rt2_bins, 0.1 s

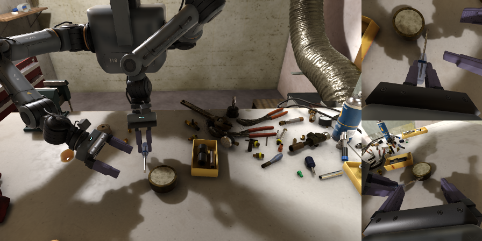R 580 55 73, 15 88 -45, 99 -17 0, 94. L 491 109 44, 51 7 -85, 13 -99 0, 22. Base. Camera 1095 251 555, -83 -2 -55, -1 100 -2

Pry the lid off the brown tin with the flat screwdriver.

0 128 128 128 128 128 128 0 128 130 123 128 128 128 255 128 128 128
